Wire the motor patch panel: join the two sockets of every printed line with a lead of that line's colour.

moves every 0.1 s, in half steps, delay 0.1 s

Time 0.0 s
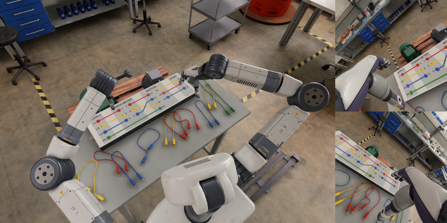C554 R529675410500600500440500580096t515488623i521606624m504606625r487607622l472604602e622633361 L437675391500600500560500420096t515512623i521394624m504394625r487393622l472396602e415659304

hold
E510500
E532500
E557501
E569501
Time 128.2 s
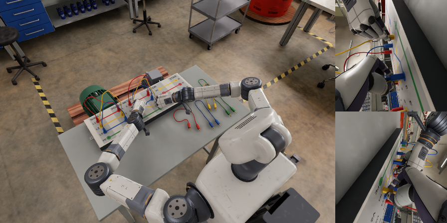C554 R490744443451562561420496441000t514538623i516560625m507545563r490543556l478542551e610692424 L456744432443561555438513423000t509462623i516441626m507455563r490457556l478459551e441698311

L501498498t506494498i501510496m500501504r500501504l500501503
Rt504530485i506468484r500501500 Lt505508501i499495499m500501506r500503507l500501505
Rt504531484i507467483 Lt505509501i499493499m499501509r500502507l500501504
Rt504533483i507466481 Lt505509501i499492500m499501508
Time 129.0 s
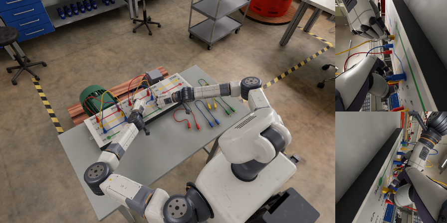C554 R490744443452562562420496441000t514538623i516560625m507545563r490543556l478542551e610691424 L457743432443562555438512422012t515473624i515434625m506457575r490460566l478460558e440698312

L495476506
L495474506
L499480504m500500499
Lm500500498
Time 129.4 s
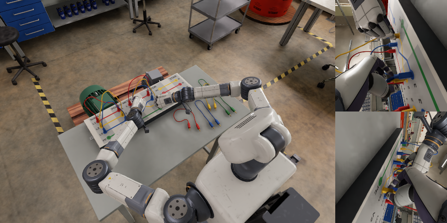C554 R489744443452562562420496441000t514538623i516560625m507545563r490543556l478542551e610691424 L456739433443562555438512422012t515472624i516434625m506456577r490460566l479461559e440695312

L502496501
Rt503533483 Lm500500498
hold
Lt500495500i500503500
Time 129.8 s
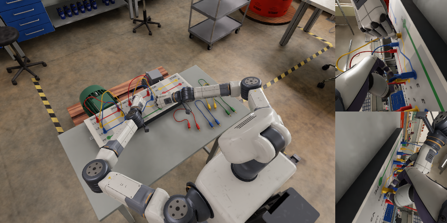C554 R489744443452562562420496441000t514538623i516560625m507545563r490543556l478542551e610691424 L456738433443562555438512422012t515472624i516435625m506456575r490460566l479461559e440694313

L501498498
Lt500495500i500504500
L501498498t500495500i500504500
Lt499496500i500504500
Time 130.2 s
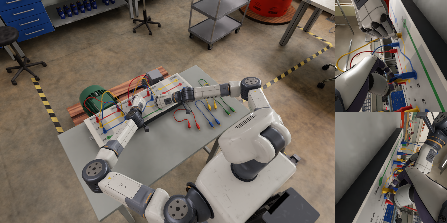C554 R489744443452562562420496441000t514538623i516560625m507545563r490543556l478542551e610691424 L456738433443562555438512422005t516467624i516438625m506456574r490460566l479461559e440693313

Lt499495500i500504500
Rt502533483i507465481 L502500501t499495500i500504500
Lt500495499i500504500
Lt500500499i500504500
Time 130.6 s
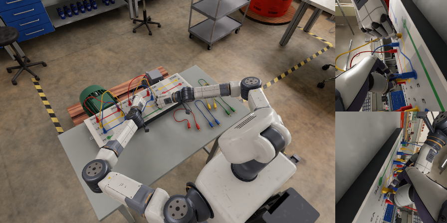C554 R489744443452562562420496441000t514538623i516560625m507545563r490543556l478542551e610691424 L456738433443562555438512422000t515463625i516443625m506456574r490460566l479461559e440693313

Lt500496499i500502499
L500502500t501491497i501507497m500500499r500499498l500500499
L498506499t502485496i502511496m500500497r500500497l500500497
L498510499t502484495i502513495
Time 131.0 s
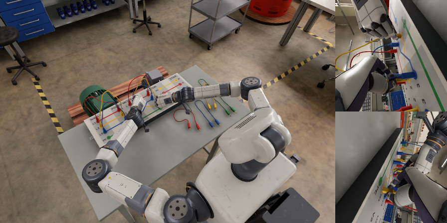C554 R489744443452562562420496441000t514538623i516560625m507545563r490543556l478542551e610691424 L456738433443562555438512422000t514462624i516444625m506456574r490460565l479461559e440694313

L497516500t502484494i502514494m500500497r500500497l501500497
L496524499t503484494i503515494m500500497r500500497
L497530498m500500497r500500497l501499498
L497534498m500500497r500500497l500500498
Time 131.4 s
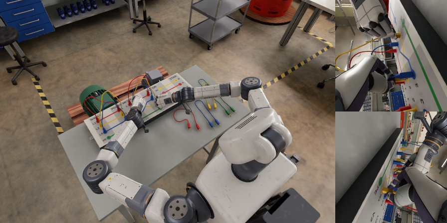C554 R490744443452562562420496441000t514538623i516560625m507545563r490543556l478542551e610691424 L455739433443561556438513423000t512460624i516443625m506456570r491460562l479461555e440695312

L495538496m500500497l500500498
L495540496m500500497r500500497l500500498
Rt501533482 L494540498
L494540498m500500497r499499498l500499498
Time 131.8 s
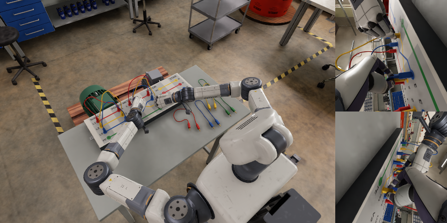C554 R490744443452562562419496441000t514538623i516560625m507545563r490543556l478542551e610691424 L456739433443560557438514423000t510459623i516443625m506456566r491460558l479460553e440697312

hold
hold
L494542495m500499498r500498499l500499499
L490546493
L490548490
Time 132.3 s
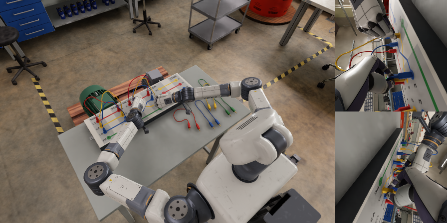C554 R490744443452562562419496441000t514538623i516560625m507545563r490543556l478542551e610692424 L456739433443560557438514423000t510459623i516442625m506456564r490459557l478459551e440697312

L490548490
L490542493
Lt506490497i502515495m500500501
Lt506495499i502510497m500501502r500500501l500500502
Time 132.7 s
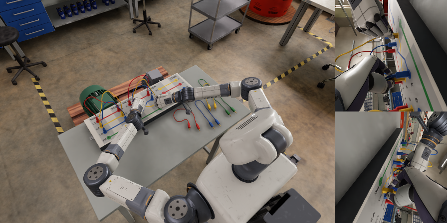C554 R490744443452562562419496441000t513538623i516560625m507545563r490543556l478542551e610692424 L455741432444560557437514423000t510458623i516441626m506455562r490458556l478459551e440698311

Li502511497m500501503r500500502l501501503
Lt506493498i502512496m500501503r500500502
Lt506492498i502514496
L494522498t509491498i503516495
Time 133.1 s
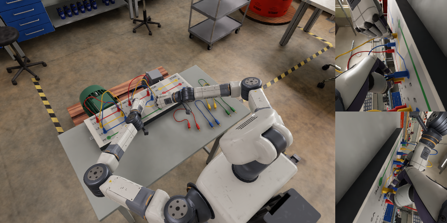C554 R490744443452562562419496441000t513538623i516560625m507545563r490543556l478542551e610692424 L455742432444560557437514423000t508458623i515439626m506456565r490458558l479459553e440698311

L496510499t509490497i503517494m500499500l500500499
R500496500 L499500502t509489497i503519494m500499499r500500499l500499499
L500492503
L499490502t508486495i503520493m500500499r500499498l500499499
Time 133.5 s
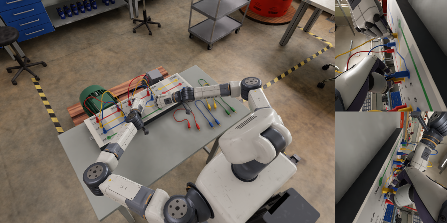C554 R490744443452562562420496441000t513538623i516560625m507545563r490543556l478542551e610691424 L455741432444561555438513423000t509459623i516439626m506456565r490458558l479459553e440697311

Rt501533482
hold
L501500498
Rt500528486i506469484 Lm500499499l500500499
R500498500t499512495i502486495 Lt503489496i502512495m500500501r499501501l500500501
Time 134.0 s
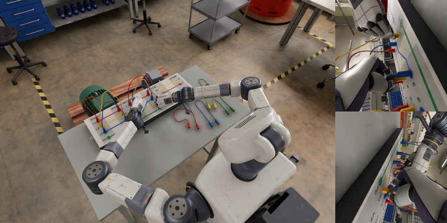C554 R489744443452562561420496441000t513538623i516560625m507545563r490543556l478542551e610691424 L455740432443562555438512422000t513460624i516443626m506455564r490457557l478458552e440695312

R500502500t500499500i500501500 L500502500t503501499i501501498m500500502r499500503l500500503
Rt500497500i500503500 Lt502511500i499492499m500501506r500502508l501502507
Rt500496500i500505500 Lt502513500i499491500m500501509l500502504
R505500494t500491500i499507500m500500503r500498504l500499503 L505496496t502513501i499491501r500501503l500501502
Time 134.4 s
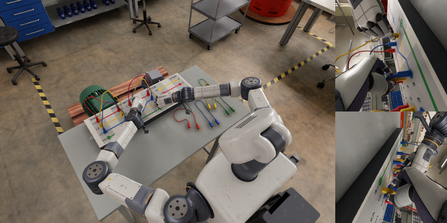C554 R489744443452562562420496441003t513535623i516563625m507545563r490543556l478542551e610691424 L455740432443562555438512422003t514465624i516439624m507456568r490459562l478460556e440695312

R513498485t501492501i499505500m500499504r500499503 L510486490t501506501i500496501m500501504r500500502l500500502
R528488469i499501500m500500506r500498507l501498506 L520472480t500501500i500499500m500500502
R542476454t501498501m500500503r500500504l501499503 L531460468e486480482
R549466447496502499500m500498505r500500504 L540450455r500501501e482472477
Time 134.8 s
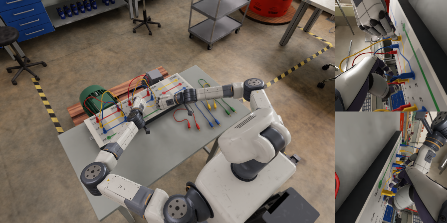C554 R494742439452562562420496441014t514527624i515568625m507544568r490541561l478540555e614693424 L458736429443562555438512422014t515474624i515433625m507457574r490459565l478460559e439694310

R550466445492502497500i500499500m500498504r500500502l500500502 L546448444497502498500l501501501e482470474
R540472450483504493500r500500502 L544460443489504494500
R528480459474506491500m500500502r500500502 L538474448482508491500
R520486465468508489500m499501502l501500502 L533490455475510487500
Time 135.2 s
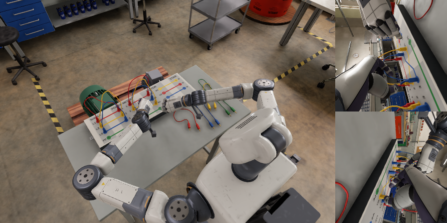C554 R503736427455569557418494443013t514527625i515567626m507542572r490541564l478539558e624692422 L468727417446566553437510423013t515473624i515433625m507456575r490460566l479461560e435688305

R515490469465510487500r500499501 L531500461470512483500
R514492471465510487500 L529506464469514482500
R514492468465510487500m500501501r500499501 L529504464467514481500
R515492469465510487500 L529506464467514481500
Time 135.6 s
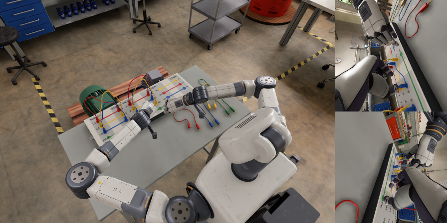C554 R507734420466585540413488452013t514527625i515567626m506543573r490541566l479539559e625687423 L475727408459581542430502428013t515473624i515433625m507456575r490460566l479461560e433678303

R515492469465510487500 L532506464469514482500
R514492471465510487500e498486503 L529506464469514482500
R514492471465508487500e498486503 L529506464467512481500
R514494471465508487500 L529506464467512481500
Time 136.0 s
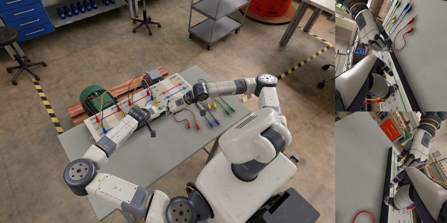C554 R511733412477596519409485462013t514527625i515567626m506543574r490540566l479539559e625685423 L482729400474594524423496436013t515473624i515433625m507456575r490460566l479461560e433672304

R514494471465510487500 L532508464467514481500
R516496472465510487500 L532508464469514482500e507506518
R515498473465510487500 L529510467469514482500e507506518
R512502477465510487500 L522510474469514482500
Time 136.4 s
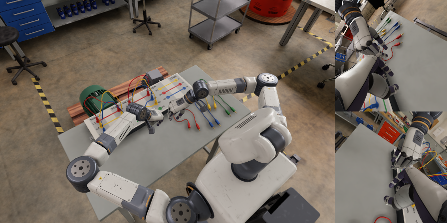C554 R515732405487599494405486472013t514527625i515567626m506543574r490540566l479539559e625684423 L489731391489599503416492446013t515473624i515433625m507456575r490460566l479461560e434673307

R510506480465510487500 L519514481469514482500
R509510482465510487500 L512516491469512482500
R509512484465510487500 L504518498467512483500
R509512484465510487500 L502520501467514483500
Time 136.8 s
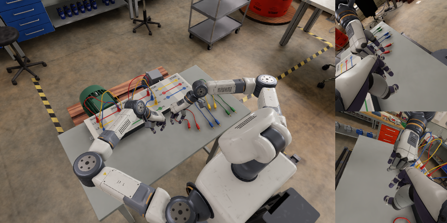C554 R517733400495596472402489482013t514527625i515567626m506543574r490540566l479539559e624686423 L493733387500599483411493455013t515473624i515433625m507456575r490460566l479461560e437677313

R509514484465510487500 L503520502469514482500
R509514484467508488500 L503520502469514482500
R509512484467508488500 L502520501469514482500
R507510488474508491500 L502518501472512484500e538520546
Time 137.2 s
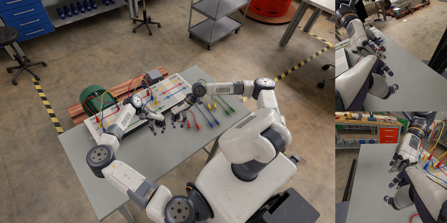C554 R520735395501584446400496492013t514527625i515567626m506543574r490540566l479539559e624690422 L494737386511590457405497468013t515473624i515433625m507456575r490460566l479461560e444684323

R504508491482506494500e501506498 L502516501477510488500
R504504495490502497500e500500500 L502510501485506494500
L501508498491504496500
hold
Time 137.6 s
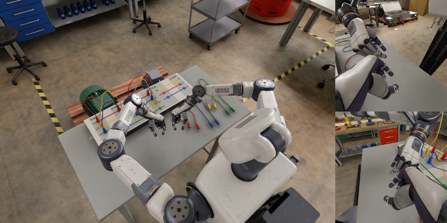C554 R521736393502577436400499495013t514527625i515567626m506543574r490540566l479539559e625692422 L494740386515581443403500474013t515473624i515433625m507456575r490460566l479461560e451688331

hold
hold
B500499500
B500493500
B500483500
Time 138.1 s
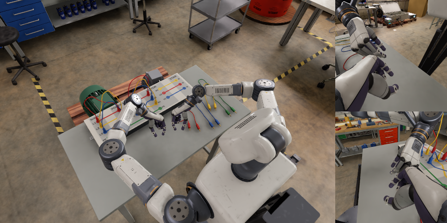C554 R521736393503577436400499495013t514527625i515567626m506543574r490540566l479539559e625692422 L494740386516580442403500475013t515473624i515433625m507456575r490460566l479461560e452688332

B501472500
B501462499
B500454499
B500447499
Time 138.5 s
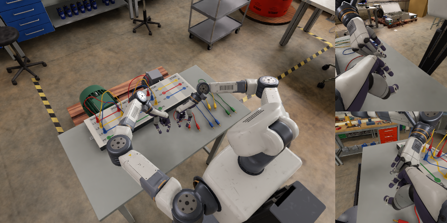C554 R529736399503577436400499495013t514527625i515567626m506543574r490540566l479539559e633692428 L503740392516580442403501475013t515473624i515433625m507456575r490460566l479461560e460688339

B500441499
B500436499
B501433499
B501432499
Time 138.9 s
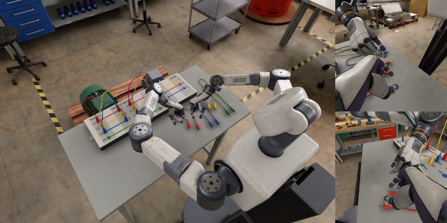C554 R550736414502577436400499495013t514527625i515567626m506543574r490540566l479539559e654692443 L523740407515580442403501475013t515473624i515433625m507456575r490460566l479461560e481688354

B500433499
B500434500
B501438500
B501442499
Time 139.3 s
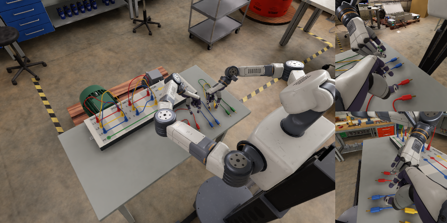C554 R571737430502577436400499496013t514527625i515567626m506543574r490540566l479539559e678692460 L545740423515580442403500475013t515473624i515433625m507456575r490460566l479461560e505688372

B500448499
B500455499
B501463499
B501473500
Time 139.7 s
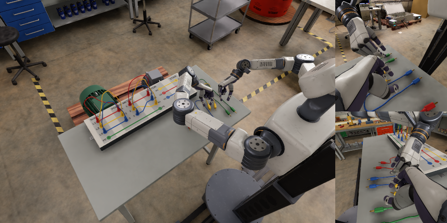C554 R593737447502577436400499496013t514527625i515567626m506543574r490540566l479539559e697692474 L567740439515580442403500476013t515473624i515433625m507456575r490460566l479461560e523688386

B500483500
B500493500
hold
hold
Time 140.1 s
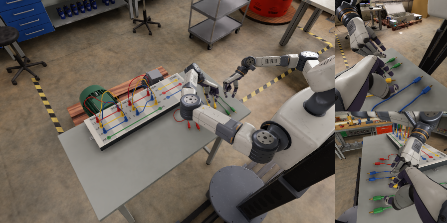C554 R600737452502577436400499496013t514527625i515567626m506543574r490540566l479539559e704692479 L574740445515580442403500476013t515473624i515433625m507456575r490460566l479461560e530688391

hold
hold
hold
hold
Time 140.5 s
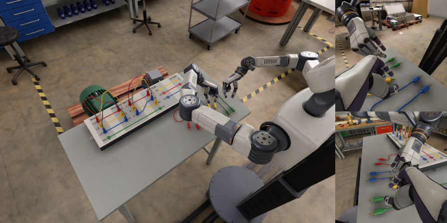C554 R599736451502577436400499496013t514527625i515567626m506543574r490540566l479539559e703692479 L573740444515580442403500475013t515473624i515433625m507456575r490460566l479461560e530688391

hold
R489500512 L493510510
R478500526 L486522522
R470500538 L480530535
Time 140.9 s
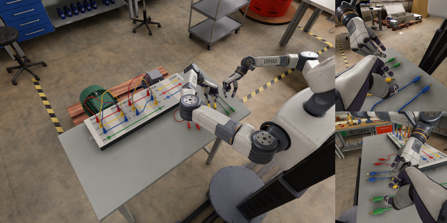C554 R599736452502577436400499496013t514527625i515567626m506543574r490540566l479539559e703692479 L572741445515580442403500476013t515473624i515433625m507456575r490460566l479461560e531689391

R468502541 L477532535
R476502530 L484524525
R488500513 L491512513
R496498505 L498504503
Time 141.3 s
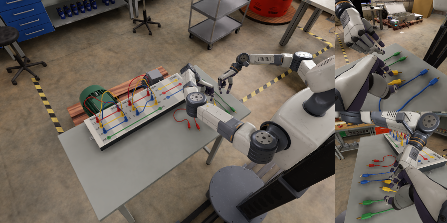C554 R593737460502577436400499496013t514527625i515567626m506543574r490540566l479539559e696693480 L568747451515580442403501475013t515473624i515433625m507456575r490460566l479461560e539692398

hold
hold
L499500502
hold
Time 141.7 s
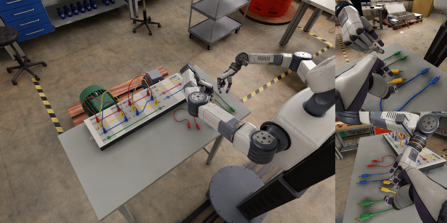C554 R592736460502577436400499496013t514527625i515567626m506543574r490540566l479539559e695693480 L568748452515580442403500476013t515473624i515433625m507456575r490460566l479461560e540692399

hold
L510512493503504500500
L519526487506508502500
L522538484506510502500
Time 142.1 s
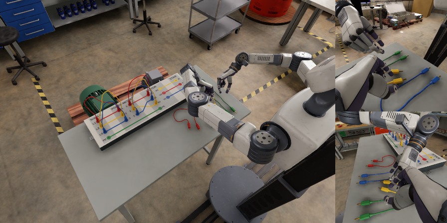C554 R592736460502577436400499496013t514527625i515567626m506543574r490540566l479539559e695693480 L569749452514581442403501477013t515473624i515433625m507456575r490460566l479461560e540693399

L519540484506508502500
L511532488e497510498
L504522495502502501500
hold
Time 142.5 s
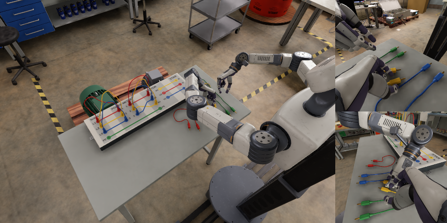C554 R592736460502577436400499496013t514527625i515567626m506543574r490540566l479539559e695693480 L572756448510583445402500482013t515473624i515433625m507456575r490460566l479461560e539696397

hold
hold
Lt499490500i501510500
Lt499495499i500505499m500500499
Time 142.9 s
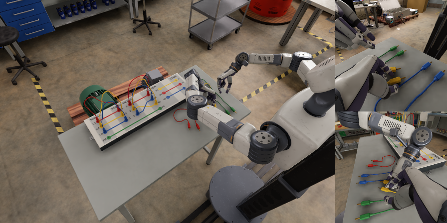C554 R592737460502577436400499496013t514527625i515567626m506543574r490540566l479539559e695693480 L572757449509583445402499483013t516473624i515434625m507456575r490460566l479461560e539696397

Lt499497500i500503500
L501504498t498496500i500504500
Lt498497501i500502501
Lt498496500i500504500
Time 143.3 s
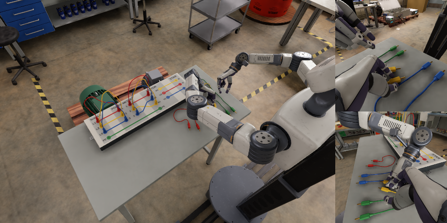C554 R592737460502577436400499496013t514527625i515567626m506543574r490540566l479539559e695693480 L572757448509583445402499483005t517469625i516441625m507456574r490460566l479461560e539696397

Lt499496499
Lt500486496i502513496m500500498r500499498l500500498
Lt501478492i504520492m500500497r500500497
Lt501478492i504520492m500500497r500500497l501500497
L501496498t501474490i504523489m500500497r500500497
